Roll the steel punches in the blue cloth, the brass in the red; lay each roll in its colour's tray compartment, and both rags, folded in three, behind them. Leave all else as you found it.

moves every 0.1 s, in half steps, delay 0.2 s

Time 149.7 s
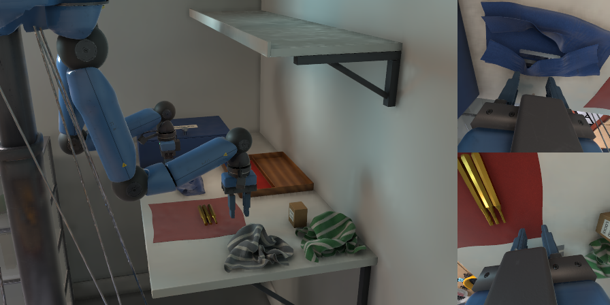C521 R507670564500600500598500521032e435630534 L448672651501600500521500402056e374631626

L532494506
L517496503
hold
hold
hold
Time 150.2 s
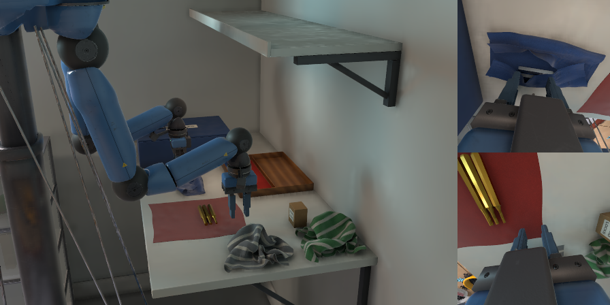C521 R507671564500600500598500521032e435630534 L455670652500600500521500402056e381632628

hold
R493494515501500498508
R484488530500500496515
R477484540501500494500
R476482546501500494523
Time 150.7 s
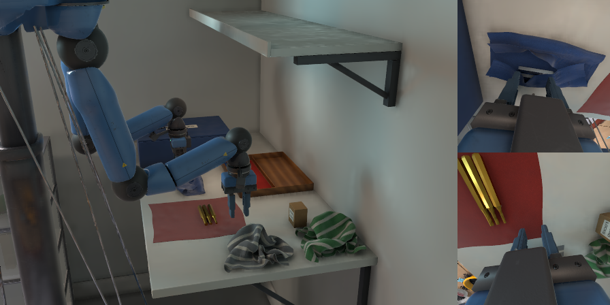C521 R506670566501600500598499521032e433630534 L455670652500600500521500402056e381632628

R474484550501500494500
R472486553501500494516
R468488558501500494500
R463490562502500497504
R458492571502500497500
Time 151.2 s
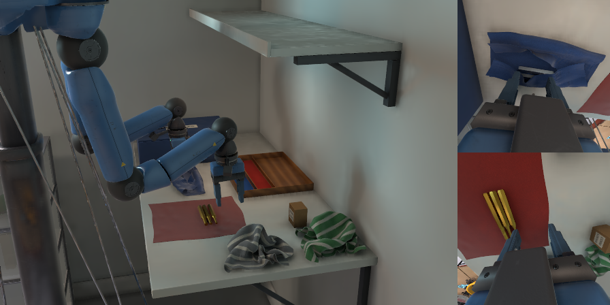C521 R497665581508600501597492521059e430630536 L455670652500600500521500402056e381632628

R455494576500500496504
R451494578500500496500
R451494578502500497505
R455494571
R460496564501500498504
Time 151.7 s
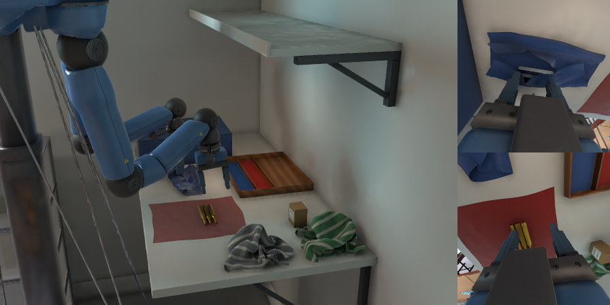C521 R485663601512599502597488521072e429630542 L455670652500600500521500402056e381632628

R467496553
R476496539501500498500
R486498522
hold
hold
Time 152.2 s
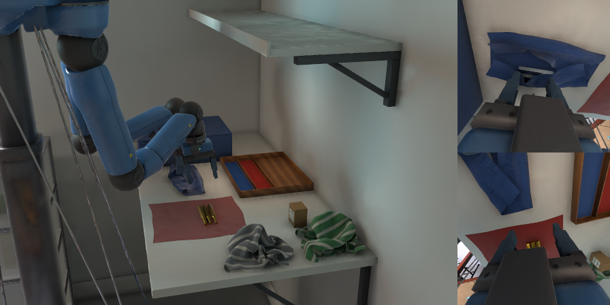C521 R477663614514599502597486521076e429628548 L455670652501600500521500402056e381632628

hold
hold
L505500508500500500487
L511500516500500500474
L516502520
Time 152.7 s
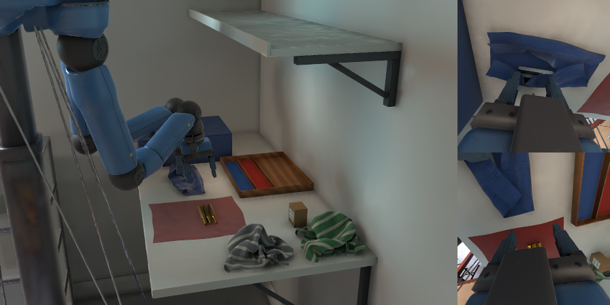C521 R477663614514599502597486521076e429628548 L455670653500600500521500402056e381632628

L519502522501500498466
L516504520
L514506516
L511514509
L507522504501500498500
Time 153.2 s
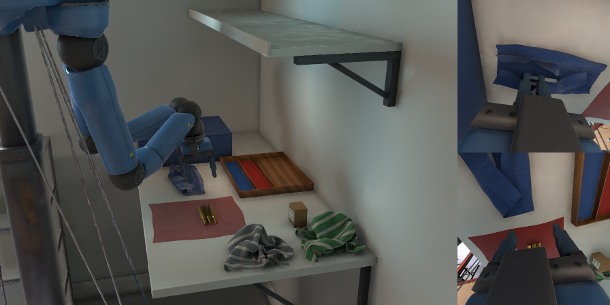C521 R477663614513599502597486521076e429628548 L459671658501600500522500402016e386632630

L505524503
L503520502
L504516500499500497500
L504514500
L507508500
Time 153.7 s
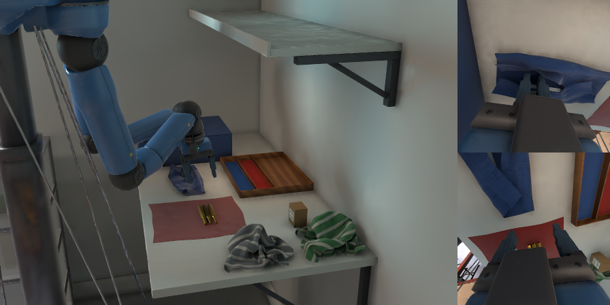C521 R477663614514599502597486521076e429628548 L461677659502600501521500402016e386632630

L513504501501500498513
L519500500
L524500496500500500524
L530500493500500500500
L531500491501500498514
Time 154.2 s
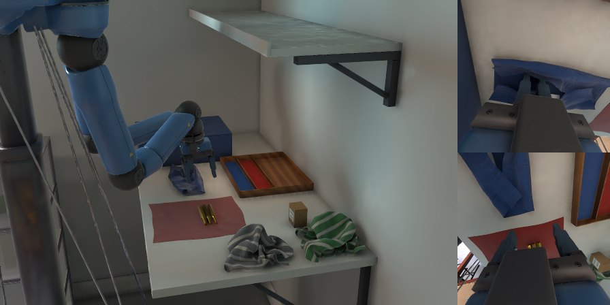C521 R477663614514599502597486521076e429628548 L465679659503600501521500402037e389632631

L533498492
L534498491499500497512
L535498489
L536500487501500498511
L537500486
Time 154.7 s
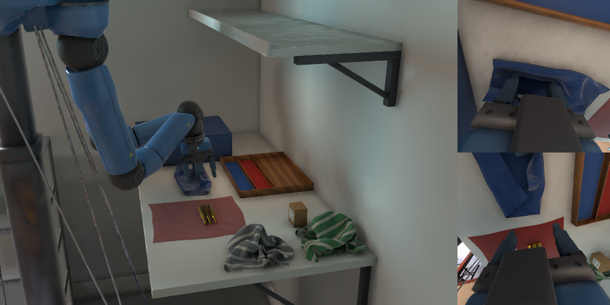C521 R477663614514599502597486521076e429628548 L473678657504600501522500402063e396631633

L536500485501500498511
L535498486
L532500490498500499503
L533498492
L530500493
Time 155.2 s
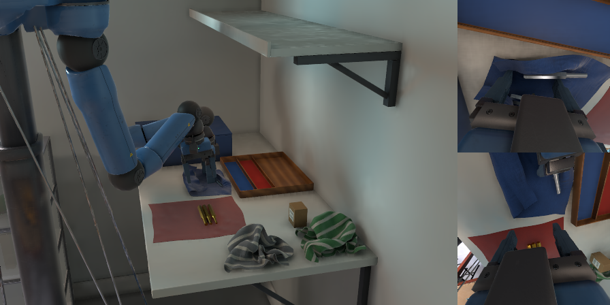C521 R477663614514599502597486521076e429628548 L484678653505600501521500402089e404630634

L529498495501500498500
L528498496501500498505
L523498498
L515498498
L507490500499500497500
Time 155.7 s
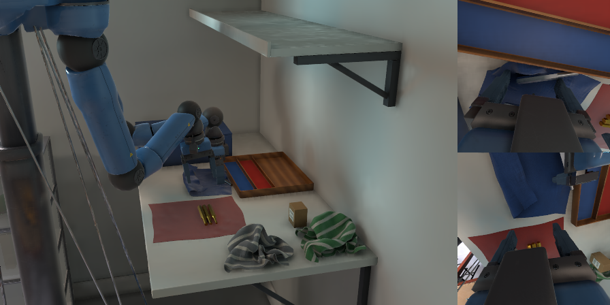C521 R477663614514599502597486521076e429628548 L491678652506600502521500402094e410628635

L500480504
L496470510
L494464510
L495464508
L495470508
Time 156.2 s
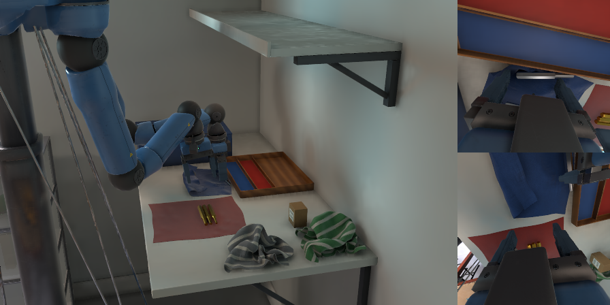C521 R477663614514599502597486521076e429628548 L492672653507600501521500402094e411628635

L497484505
hold
L500500500
hold
hold
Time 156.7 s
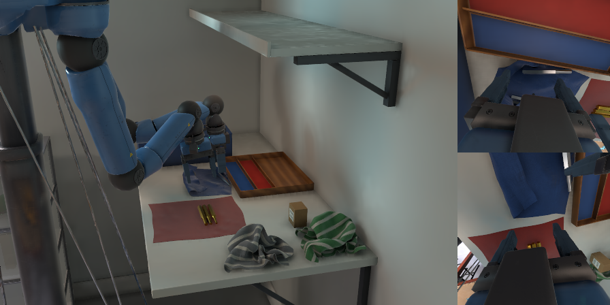C521 R477663614514599502597486521076e429628548 L491668654507600501521500402094e411628636

R504500493502500501495 L498500499501490498492
R509502489502500501490 L498498499499478497484
R514502485 L499498497498472496500
R515500483499498502485 L501498498498468496487
R516500482 L499498497498466496500
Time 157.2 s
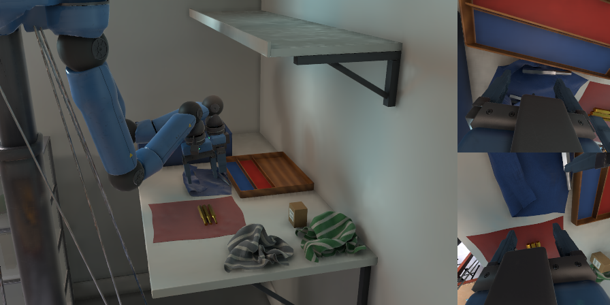C521 R479663612513599503597487521076e429629546 L491668654509600502534499406078e410628635

R516502482499500502495 L498498499498464496493
R516502482 L500498500496464495500
R517502485499500502495 L500498500496464495493
R516502486 L498498499496464495500
R517502487499500502497 L499498497498464496493
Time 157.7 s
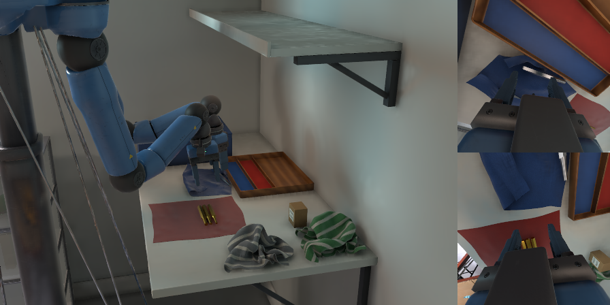C521 R483664607511599502597489522052e431629545 L491668654512599502564494423057e408629635

R516502489 L499498497496464495500
R516502493499500502496 L499500497496464495494
R517504496501500503500 L499500497496466495500
R519504496501500503497 L501500498496466495496
R521504497 L501500498496464495500
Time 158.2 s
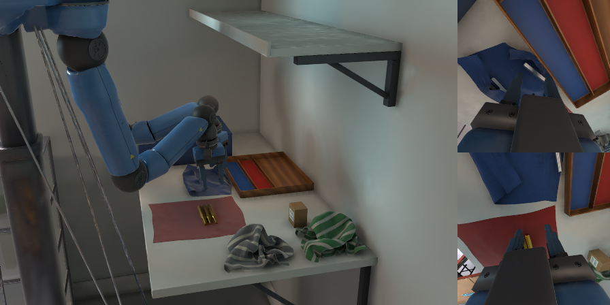C521 R488664605509600502597491522045e433628546 L491668653515599503585489449044e406629634

R521504497499500502496 L501500498494464494497
R520504498498500503500 L501502498494466494500
R520504498500500504497 L501504498493466496497
R519504500 L501504498493464496500
R517504499499500502497 L504504498494464494497
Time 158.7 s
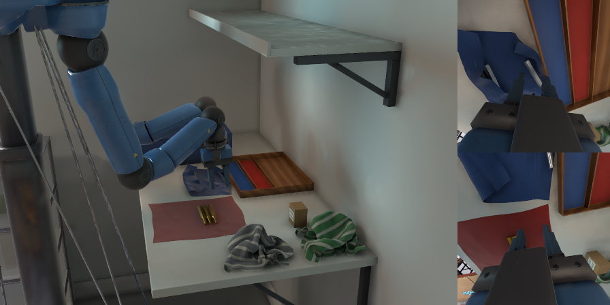C521 R494666604506600501597494522035e437627548 L491668653519598504597482481034e404630634

R514502500 L504504498494466494500
R509502501 L502504497493466496496
L502504497493468496500
L503504499494470494497
L501504498496472495500
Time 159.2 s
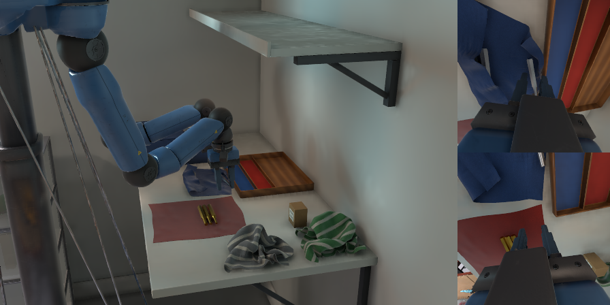C521 R497667604505600501597495522032e439626549 L492669652521598505597478512027e403630633

L501504498495476497497
L503502499495482497500
L503502499497486498500
L500502500498492499500
hold
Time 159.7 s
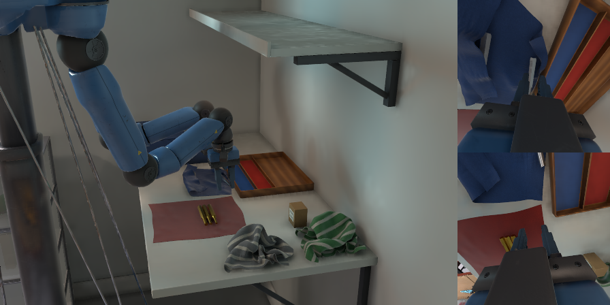C521 R497667604505600501597495522032e439626549 L493670652524597505590476535021e402630633

hold
hold
R501500498 L501506498
L501514498
L502516501
L502518501
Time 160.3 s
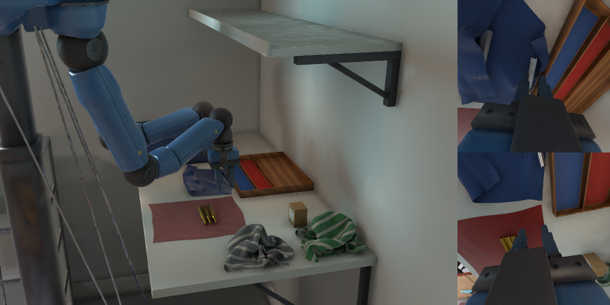C521 R497667604505600501597495522032e439626549 L493672652524597505590476536021e402630633

L502516501
L500514500
L500512500
L500510500499500502500
L498506499499500506500
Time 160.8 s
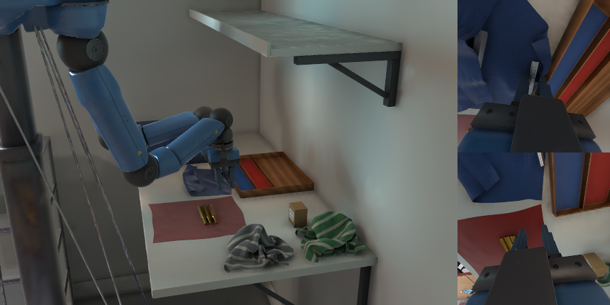C521 R497667604505600501597495522032e439626549 L493677652524597505590476536021e401630633

L496504500498500511500
L492504497498500515500
L490504496497500517497
L490504496496500518500
L490502496496500518500
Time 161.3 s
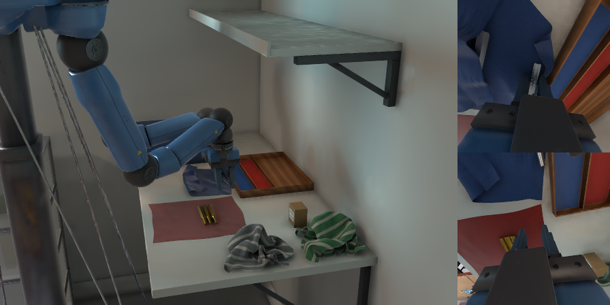C521 R497667604505600501597495522032e439626549 L492678651514599503592486537021e406629634

L492502497497500517500
L492502497497500512500
L497498498499500506500
hold
hold
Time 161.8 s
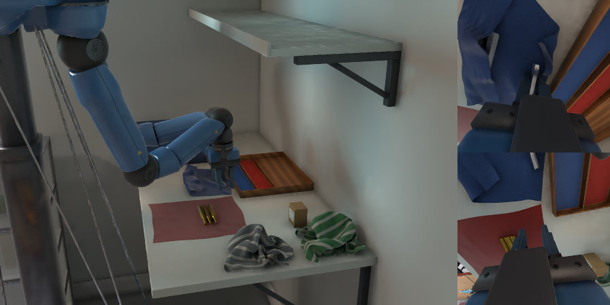C521 R497667604505600501597495522032e439626549 L490678651501600500593499537018e411628635

L500500500500500500497
hold
hold
L498500499500500500497
L498500499500500500497
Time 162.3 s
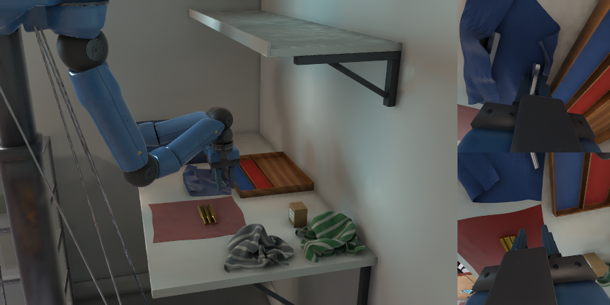C521 R497667604505600501597495522032e439626549 L490678651501600500593499537018e411628635

L500500500500500500497
hold
L499500502500500500497
L499500502500500500497
L500500500500500500497
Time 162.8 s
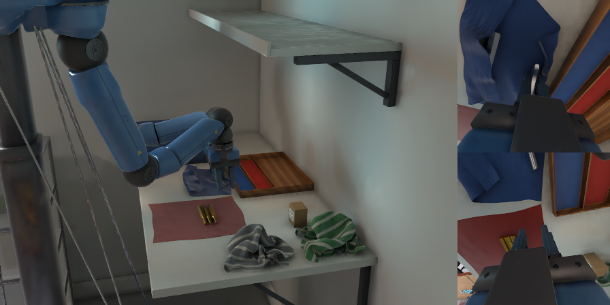C521 R497667604505600501597495522032e439626549 L490678651501600500593499537014e411628635

L500500500500500500497
L500500500500500500497
L500500500500500500497
L500500500500500500497
L500500500500500500497
L500500500500500500497
L500500500500500500497
L500500500500500500497
L500500500500500500497
L500500500500500500497
L498500499500500500497
L498498499500500500497
L498494499500500500497
L498490499500502500497
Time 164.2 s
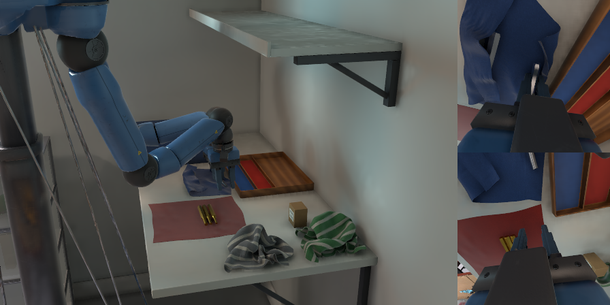C521 R497667604505600501597495522032e439626549 L490678651501600500593499537014e411628635

L497488501500504500497
L494488501500504500497
L487490501500506500497
L479496503500510500497
L470500507500514500497
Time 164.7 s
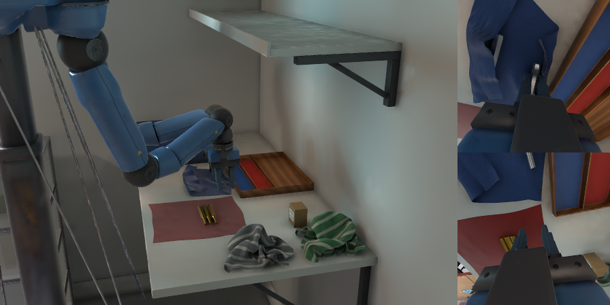C521 R497667604505600501597495522032e439626549 L488676651501600500594499534014e410628635

L464500508500516500497
L464500508500516500500
L469500509500512500500
L475502506500510500500
L482504503502508501497
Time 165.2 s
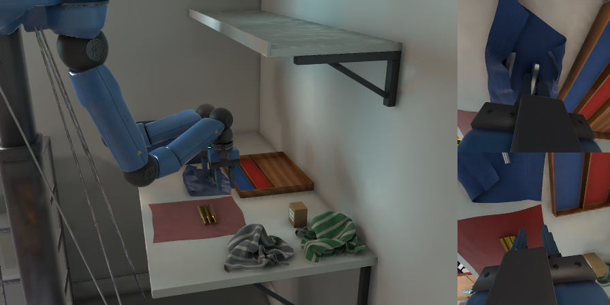C521 R497667604505600501597495522032e439626549 L479676653501600500598499520014e402630634

L487506501502506501497
L489506503500504500497
L491506504500504500497
L494506501500502500497
L497502501500500500497
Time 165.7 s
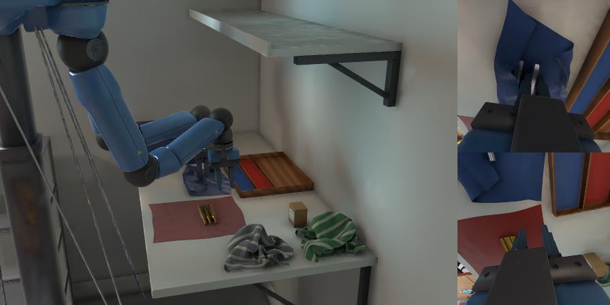C521 R497667604505600501597495522032e439626549 L476678654501600500599499515014e399631633

L498500499500500500497
hold
L500498500
L500500500500500500510
L500500500500500500504
L500500500
R500500500501500503500
L500500500500500500497
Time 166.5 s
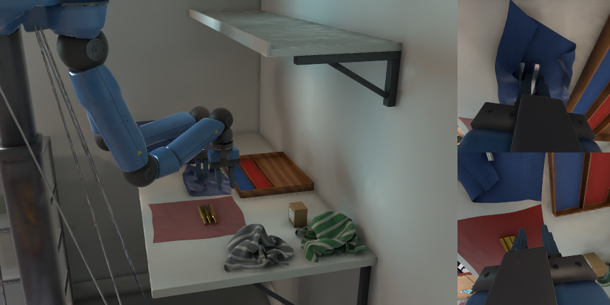C521 R497667604505600501597495522032e439626549 L475678654501600500599499515020e398631633

hold
hold
hold
R500498500499500502500 L500498500500500500497
L500490500
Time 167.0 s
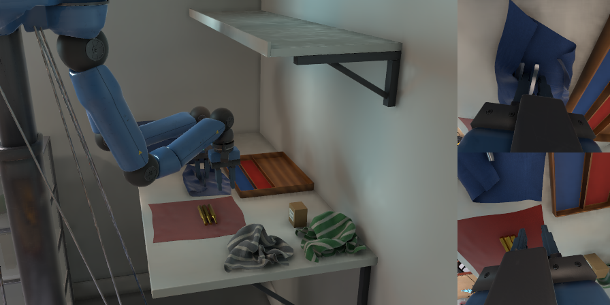C521 R497667604504600501598496522032e439626549 L475679654501600500599499515021e398631633

L500482500
R500500500499500502500 L502476501
L501474503500500500505
L505474510
L508478517500498500510
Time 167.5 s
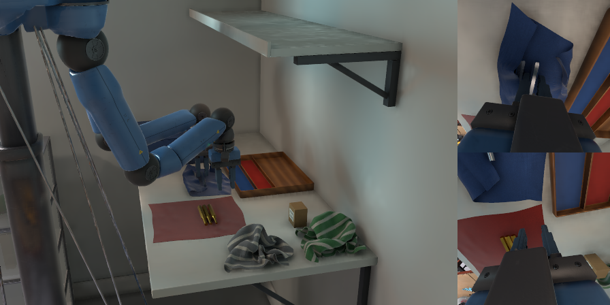C521 R497667604503600500598498522032e440626550 L476674654501600500599499515018e399631633

R500500507501500503500 L517480525500496500500
R499502516 L520482532500494500513
R499506528 L522486533500494500500
R498510537 L522492528500494500504
R500510545499500502500 L519496522
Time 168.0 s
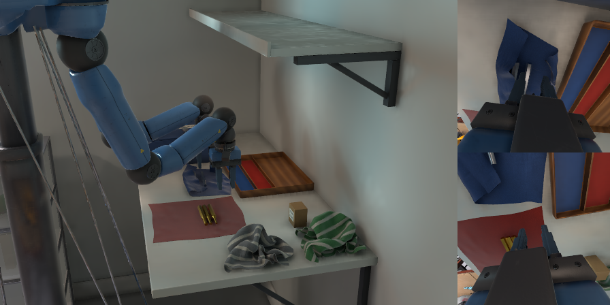C521 R497667608501600500598499522032e441625552 L480669661501600500598499518034e406629636

R501510548 L517498518500498500503
R501508548 L517498515
R498508544 L514498511500498500503
R499508535 L511500509
R500506526 L509498508
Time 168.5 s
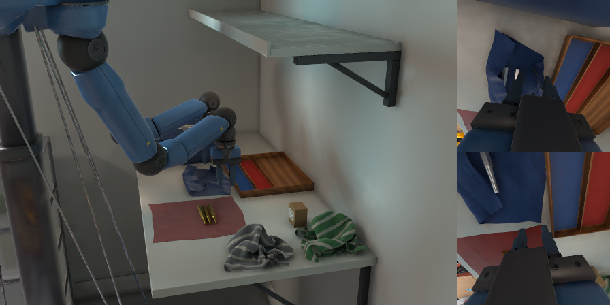C521 R497670619500600499598500522032e445620560 L485668666501600500598499521044e411627639

R500502514 L505498503
hold
hold
hold
hold
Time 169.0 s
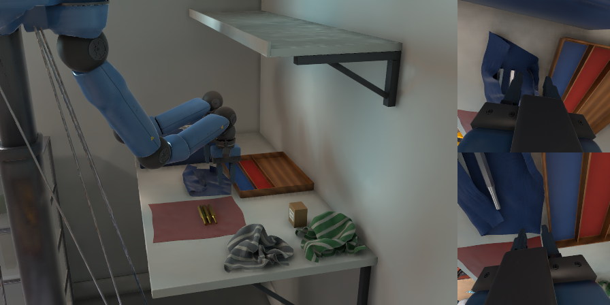C521 R497671624500600500598500522032e446619562 L486668667501600500598499521044e413627640

R500506500499506502500 L499506497500494500497
R501512498501510503500 L499512494500488500494
R502516497501512503500 L498514492500486500500
R500518496499514502500 L500512493500486500500
R499516497500514500500 L500514496500490500500
R501516498500512500500 L499514497500492500500
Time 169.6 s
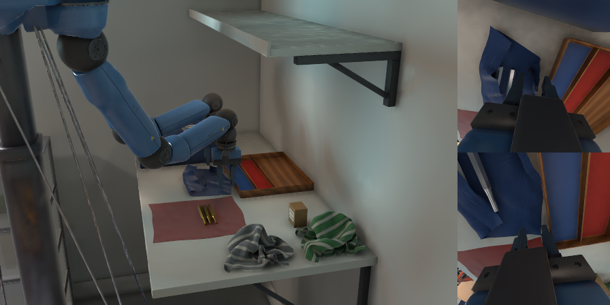C521 R497674623499600499599501514032e447619562 L486670666500600500596499529038e412627639

R501514498499508502500 L498514499500494500500
R500512500499506502500 L500512500500494500500
R500510500 L500512500
R502508501500504500500 L498512499500496500500
R502506501 L498510499
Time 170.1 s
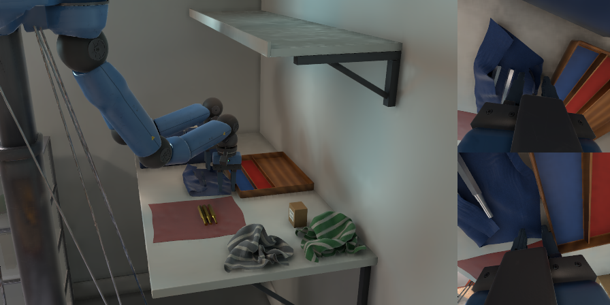C521 R497678623498600499600502505032e447618563 L486674665500600500593500536038e411628639

R500506500 L500506500501498498500
hold
R498506499
hold
hold
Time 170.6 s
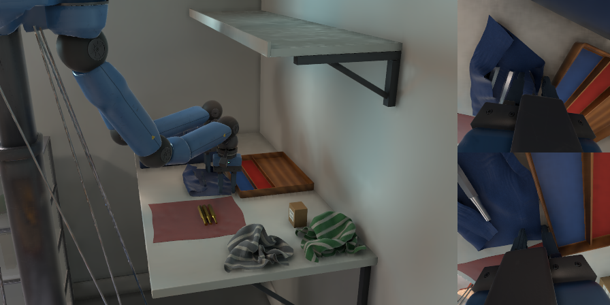C521 R498679623498600499600502504032e447618563 L486676665501600501593499538038e411628638

R497506498500500500495 L500500500499500502494
R497506498500500500490 L500500500499500502489
R494506499499500502490
R492506497499500502490 L500500500500500500485
R492506497499498502497
R492506497499498502492 L500500500500500500495
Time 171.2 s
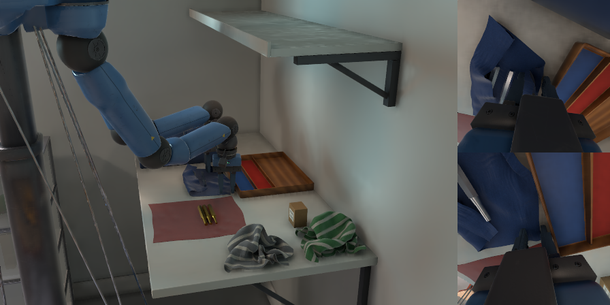C521 R497679623498600500600502504022e447619562 L486676665500600500593500538022e411628639

R492506497
R492506497500500500497 L502500501500500500496
hold
R494506499497500501497 L500500500500500500496
R492506497
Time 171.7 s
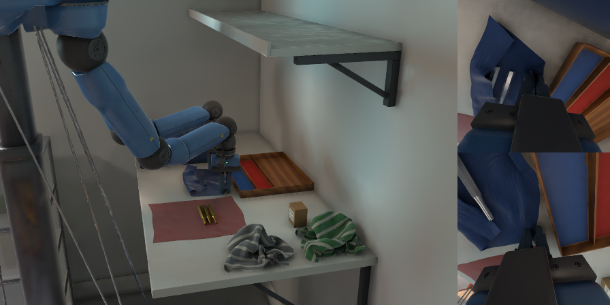C521 R496679623499600500600501504011e446619562 L486676665500600500593500538013e411628639

R492506497499500502497 L500500500500500500497
R492506497
R494506499500500500500 L500498500500500500495
hold
L500500500
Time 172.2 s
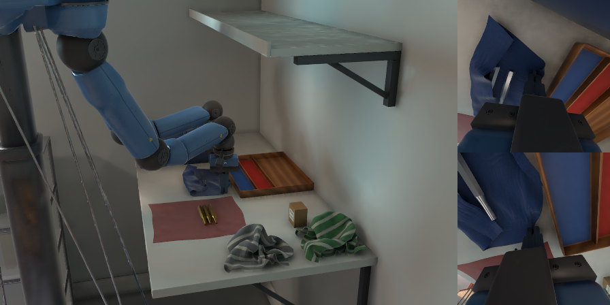C521 R495679623499600500600501504002e445620561 L486676665500600500593500538002e411628639

hold
hold
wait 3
R496500500498498499500 L500492500501500498500
R494494499 L497486501
R494488499500498500500 L496480500499502497500
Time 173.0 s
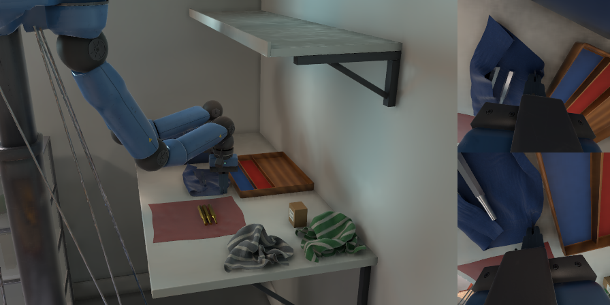C521 R495679623500600499600500504002e445620561 L486675665501600501593499538002e411628638

R494484499501496498500 L493478500499504497500
R491480499 L488476500501504498500
R488478500499496497500 L483476501501504498500
R483476501499494497500 L475474503500506496500
R478478501501492498500 L465476504500506496500
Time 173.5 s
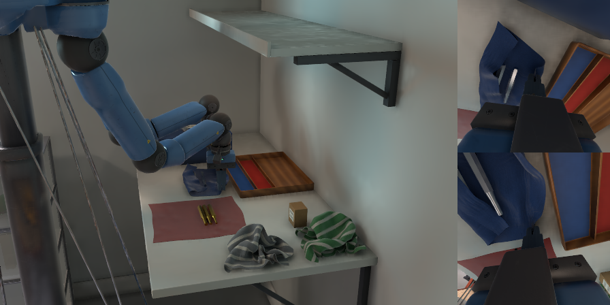C521 R493675623501600500600499507002e443621560 L483670665503600501594497535002e408628638

R477480500502492497500 L461480502501506498500
R475484498500494496500 L461486502501506498500
R475488498499496497500 L461494502501506498500
R475492498499494497500 L460498501501506498500
R473494497499494497500 L458500502501506498500
